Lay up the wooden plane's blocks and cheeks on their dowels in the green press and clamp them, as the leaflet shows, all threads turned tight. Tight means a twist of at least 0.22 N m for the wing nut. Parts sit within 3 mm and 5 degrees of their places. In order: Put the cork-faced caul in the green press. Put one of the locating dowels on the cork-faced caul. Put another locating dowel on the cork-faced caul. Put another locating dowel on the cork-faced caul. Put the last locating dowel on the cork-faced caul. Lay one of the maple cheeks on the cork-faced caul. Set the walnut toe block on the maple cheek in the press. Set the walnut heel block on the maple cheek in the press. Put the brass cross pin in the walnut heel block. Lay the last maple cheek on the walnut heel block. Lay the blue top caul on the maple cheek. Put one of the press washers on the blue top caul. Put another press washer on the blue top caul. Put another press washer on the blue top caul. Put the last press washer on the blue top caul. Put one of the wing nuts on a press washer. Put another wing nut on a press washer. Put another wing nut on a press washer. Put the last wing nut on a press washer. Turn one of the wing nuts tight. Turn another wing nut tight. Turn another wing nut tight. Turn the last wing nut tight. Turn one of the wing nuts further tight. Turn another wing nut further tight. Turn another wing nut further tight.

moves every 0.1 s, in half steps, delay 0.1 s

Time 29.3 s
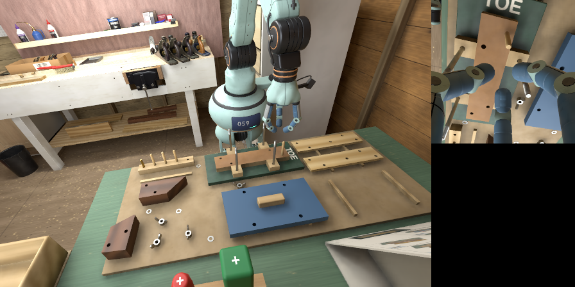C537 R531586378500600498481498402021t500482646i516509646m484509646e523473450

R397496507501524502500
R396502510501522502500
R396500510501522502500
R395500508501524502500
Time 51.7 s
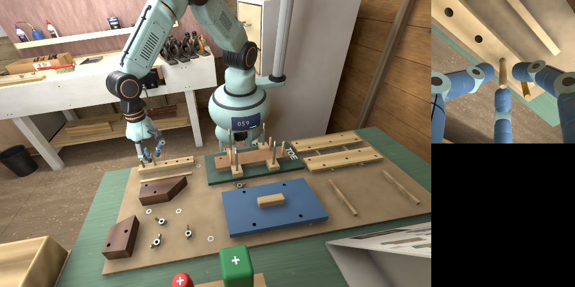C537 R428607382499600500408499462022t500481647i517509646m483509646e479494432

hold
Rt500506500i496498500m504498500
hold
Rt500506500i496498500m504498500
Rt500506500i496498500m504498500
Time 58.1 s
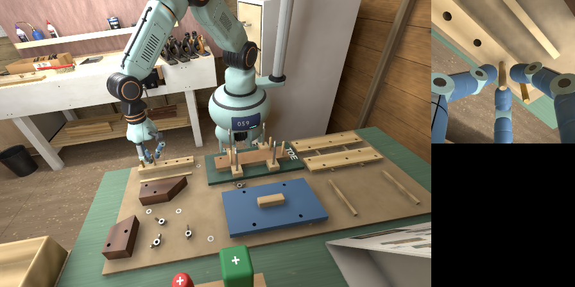C537 R428608381499600500408499461013t500486647i513508647m487508647e479495431

Rt500505500i495497500m504497500
Rt500505500i495497500m504497500
Rt500505500i495497500m505498500
Rt500502499i497498498m503499498
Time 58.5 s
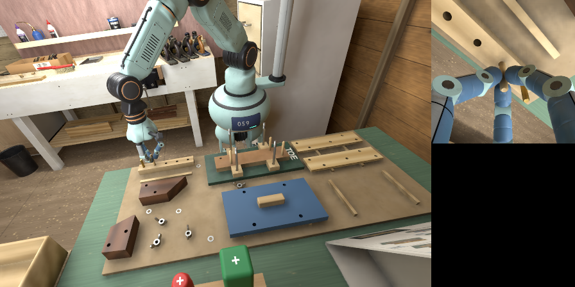C537 R428608381499600500408499461005t500491647i509505648m490506647e479495431

Rt500504497i493496495m507496496
Rt500507495i489494492m511494493
Rt500508495i488494492m511494493
R497500502i489494493
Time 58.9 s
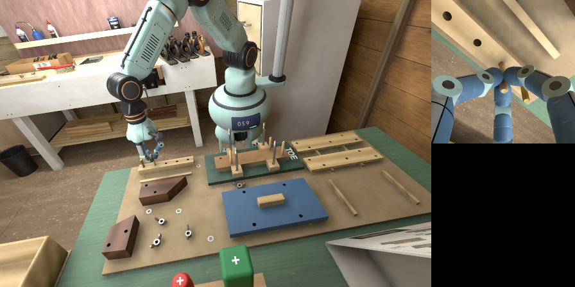C537 R428608381499600500408499461003t500491646i508504646m490505646e479495431

R496500505
Ri490495494
Rt500507497
hold
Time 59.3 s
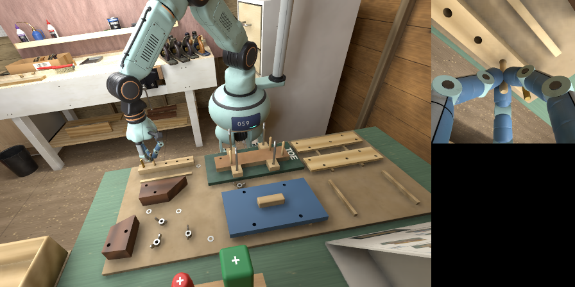C537 R428608382499600500408499461003t500491646i508504646m490505646e479495431

hold
R500482500
R500464500
R503454500
R513454500
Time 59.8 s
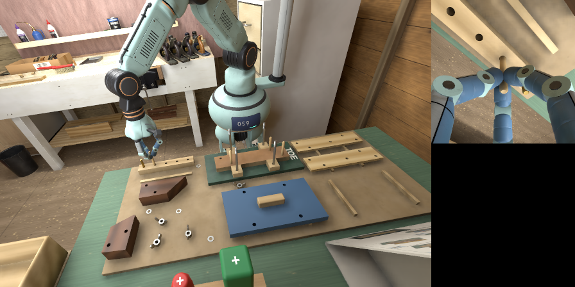C537 R428603382499600500408499462003t500491646i508504646m491505646e481492433

R546468497
R583482496
R603490496
R608492495
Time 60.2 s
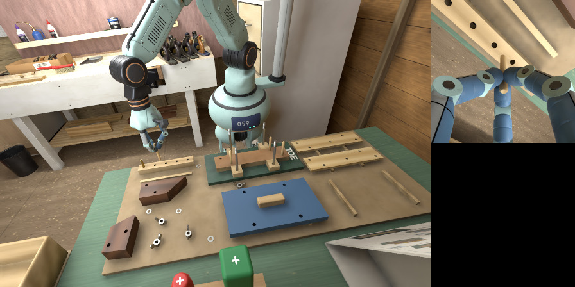C537 R441597381499600500408499462003t500491646i508504646m491505646e491485437

R605494495
R606494496500500497500
R606492496
R606494496
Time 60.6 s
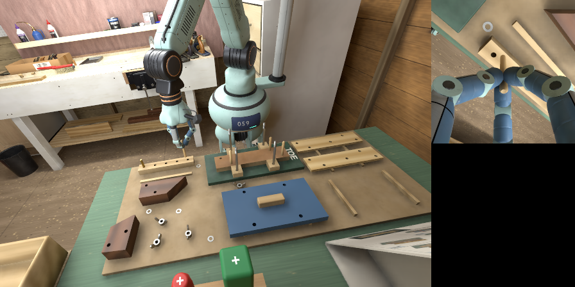C537 R464595381499600500408499461003t500491646i508504646m491505646e502480440

R600496495
R589500497t500507496i489496494m511494494
R564512498
R536522497
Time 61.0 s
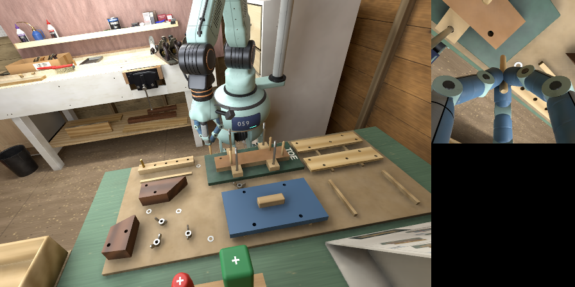C537 R485595380499600500408499461003t500492646i508504646m490505646e509477442

R516518498
hold
hold
hold
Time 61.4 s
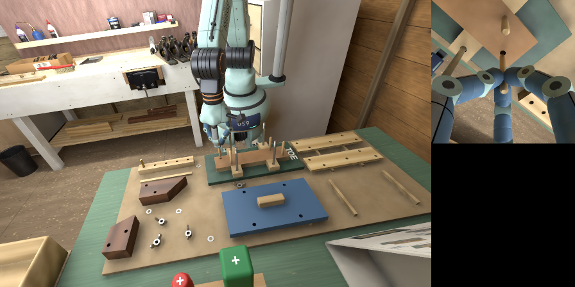C537 R488598380500600500408500462003t500492646i508505646m490505646e510478441

R503504500498500501500
R503508500497500502500
R503510500
R503510500498500501500
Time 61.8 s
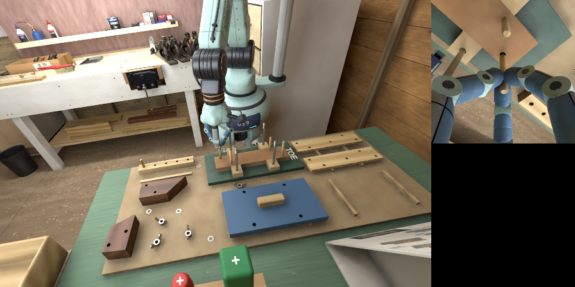C537 R488599380499600498408498462003t500492646i508505646m490505646e510478441

R500510500
R500508500
R500506500
hold
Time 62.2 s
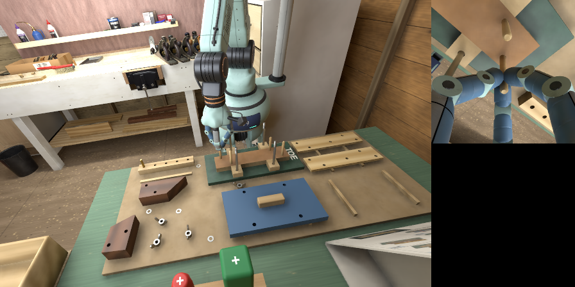C537 R488601380498600498408498462003t500492646i508505646m490505646e510478440

hold
hold
R500506500
R500512500
R500516500
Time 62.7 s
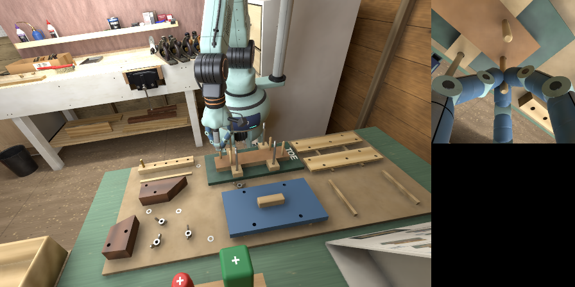C537 R488602380498600498408498462003t500492646i508505646m490505646e510479440

R500514500
R500508500
hold
hold
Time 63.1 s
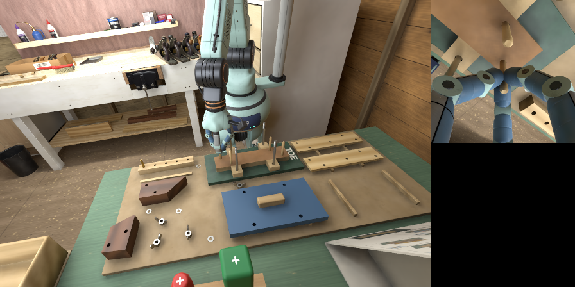C537 R488604380498600498408498462003t500491646i508505646m490505646e509480438

Rt500503499i495498498m506497497
Rt500501500i499500500m501500500
Rt500498500i502501500m498501500
R500502500t500496500i503502500m496502500
Rt500491500i507504500m493504500
Rt500492500i507504500
Rm497502500
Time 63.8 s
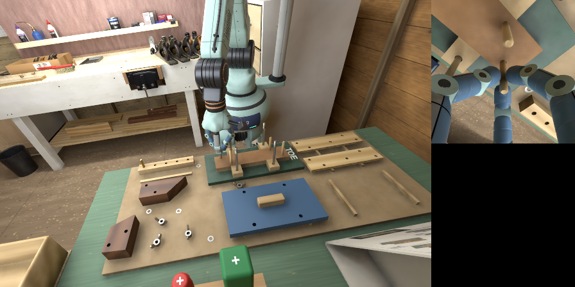C537 R488604380498600498408498462015t500485646i513507647m485508647e509480438

hold
hold
hold
hold
R500478500
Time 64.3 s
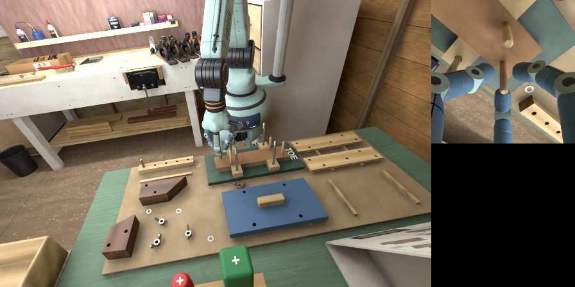C537 R488604380498600498408498462022t500482646i517510647m483509647e509480438

R500452500t500493501i505503500m495503500
R500428500t500481501i516509500m484509500
R503412500500498500500t500472500i525514500m475515500
R517408499500494500500t500471500i528516500m472516500
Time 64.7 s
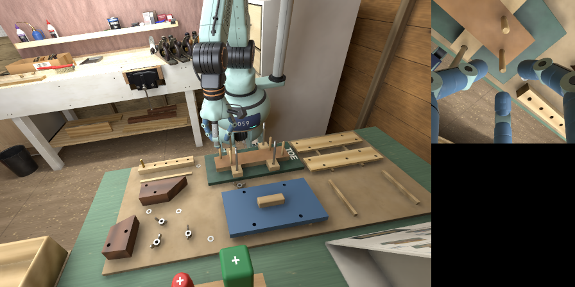C537 R489590380498600497408497461053t500464647i529517647m471517647e512475447

R538418496500488500500t500479500
R565458492502478499500t500489500
R591494490502468499500
R603516489502464499500m499501500
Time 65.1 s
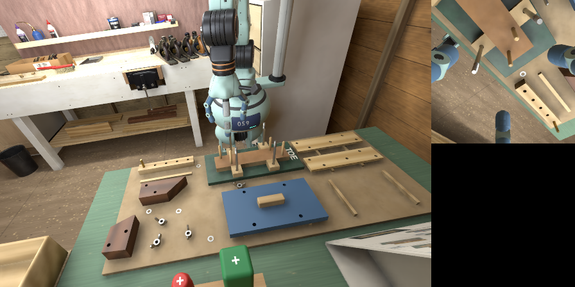C537 R502580379499600497415497447096t500444647i549528647m451528647e517472453

R603520489502464499500
R603520489502464499500
R601520490502466499500
R601520490500464497500
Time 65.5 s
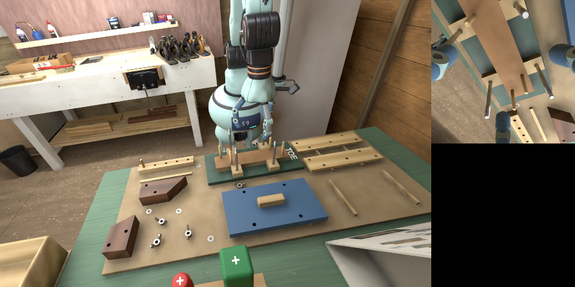C537 R524584376499600499432498426096t500444647i549528647m451528647e522473450

R601520490500464497500
R601520490499464498500
R603520489499464498500
R603520489500466497500
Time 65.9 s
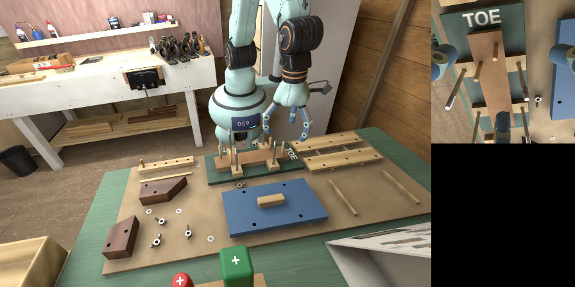C537 R547588374499600498455498411096t500444647i549528647m451528647e528476444

R604520490502466499500
R604522490502464499500
R601520490500464497500
R603520489500464497500
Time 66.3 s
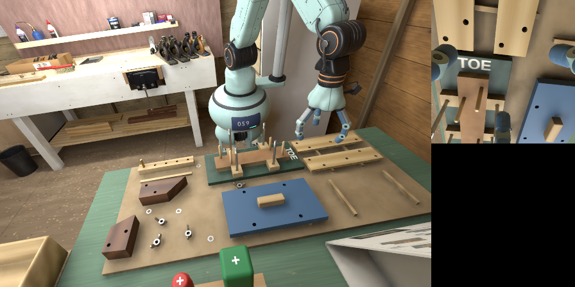C537 R569592372500600499480499402096t500444647i549528647m451528647e538482438

R600520488500466500500
R598526489500466500500
R592532492500468497500
R568550493500476497500
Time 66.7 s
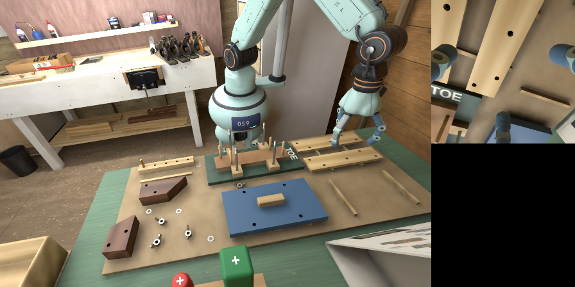C537 R591598370500600500506500400096t500444647i549528647m451528647e550490431

R539564495499486498500
R516564498
R504548499499498498500
R500526500
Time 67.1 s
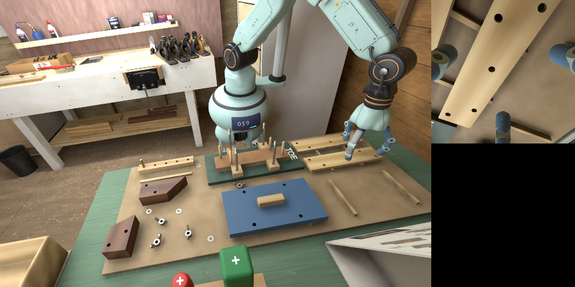C537 R596611369500600500513500401096t500444647i549528647m451528647e555497426

hold
hold
hold
R500510500
R499522498
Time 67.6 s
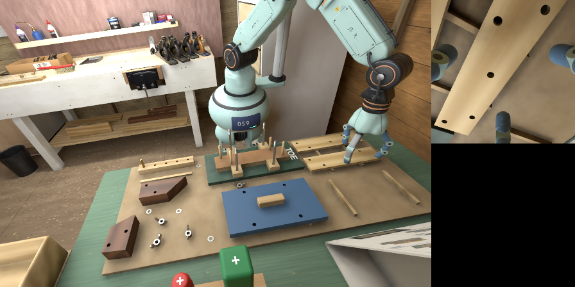C537 R596612369500600499513499401096t500444647i549528647m451528647e555498426

R499528498
R500526500
R500524500
R498520501
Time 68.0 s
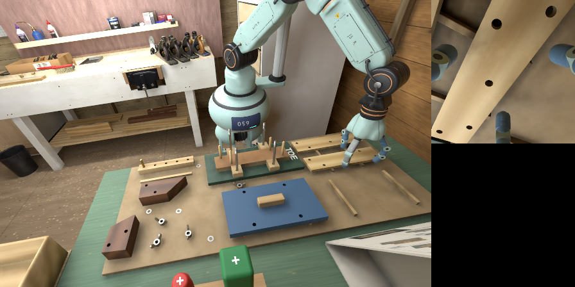C537 R596617369500600500513500401096t500444647i549528647m451528647e556501424

R498514501
hold
hold
Rt500505500i496498500m504498500
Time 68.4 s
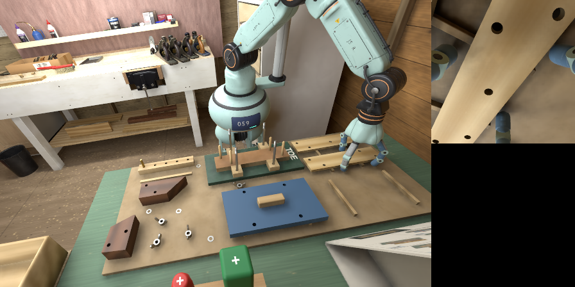C537 R596620369500600500513500401096t500444647i549528647m451528647e557501423

hold
Ri496498500m504498500
Rt500502500i496497500m504498500
Rt500502500i496497500m504498500
Rt500504500i496497500m504497500
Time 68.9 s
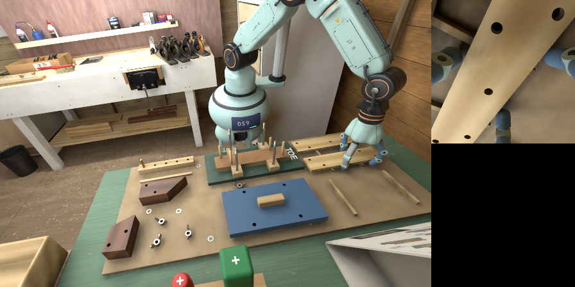C537 R596620369500600500513499401084t500449647i544525647m457525647e557501423

Rt500504500i496498500m504497500
Rt500504500i496498500m504497500
Rt500500499i496498500m504498500
Ri496497500m500500499
Ri496497500m499500500
Rt500502500i499499500m501499500
Rt500506500i495497499m506496499
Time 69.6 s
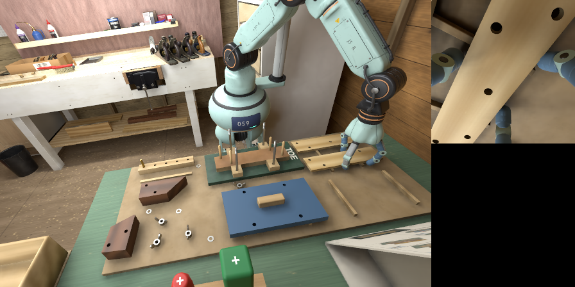C537 R596620369500600499512499401077t500450646i537522647m460523647e557501423

Rt500509499i491494498m511493498
Rt500510499i489493498m512493498
Rt500510499i492493498m508493499
Rt500513499i494492499m506492499
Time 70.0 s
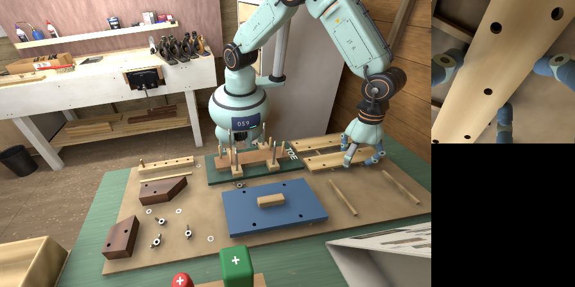C537 R596620369500600500513499401066t500452647i531521646m469521646e557501423

Ri496492499m503492499
Rt500512499
R500496500i497491498
R500482500m502491498
R500466500
R500446500i498491499m502491499
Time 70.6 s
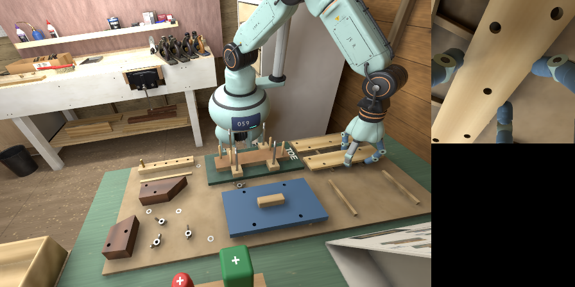C537 R596616369500600499513499401066t500451647i531520646m468520646e556500425

R500428500
R498412501i499491499m501492499
R494404502
R468414505
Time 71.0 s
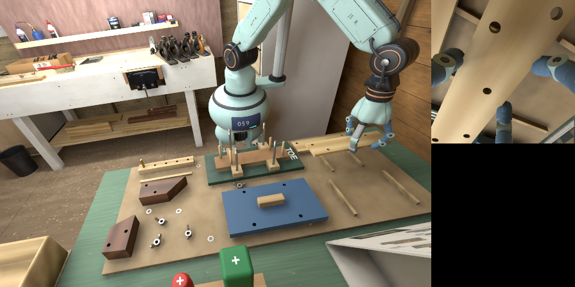C537 R595598369501600499513499401066t500451647i531520646m468520646e552491431

R438432505
R414456506
R402476508
R398484509
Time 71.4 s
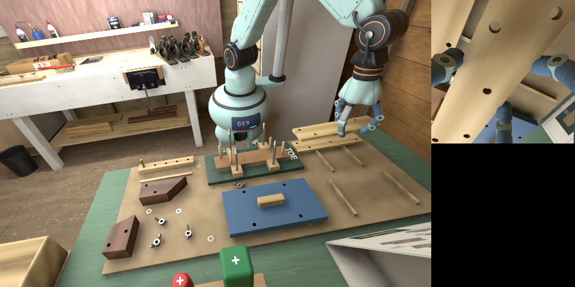C537 R578588371501600499513499401066t500451647i531520646m468520646e541483437

R398484509
R398484509
R398486509
R398486509
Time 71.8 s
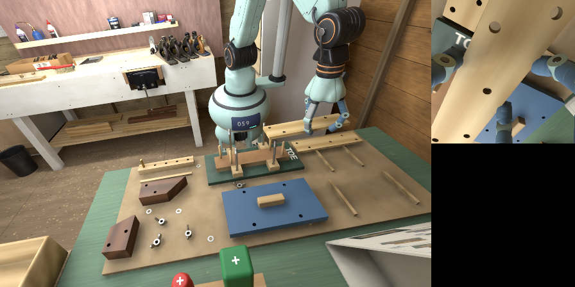C537 R556584373501600499513499401066t500451647i531520646m468520646e531477444

R401486509
R398484509
R399488507
R405502508
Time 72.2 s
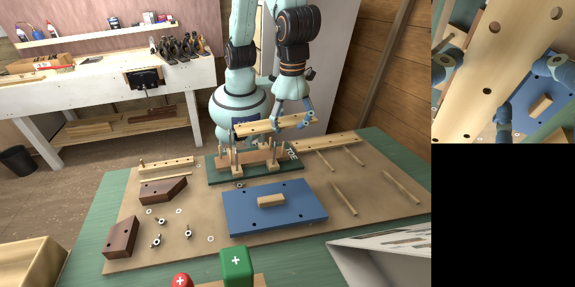C537 R534581374501600499513499401066t500451647i531520646m468520646e524474449

R417522507
R450548504
R480568500
R497566500
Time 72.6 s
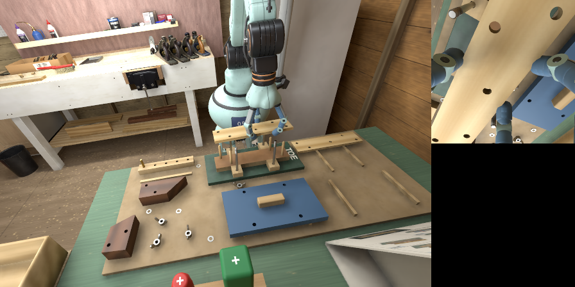C537 R522591375501600500513500401066t500451647i531520646m468520646e521476445

R500548500
R501524502
hold
hold
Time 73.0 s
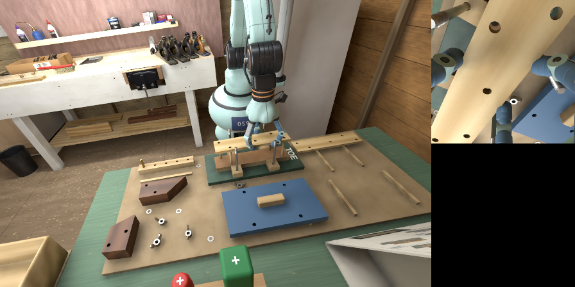C537 R522597375500600500513500401066t500451647i531520646m468520646e521478441

hold
R498504501501502502500
R498508501
R500510500501500502500
R500510500
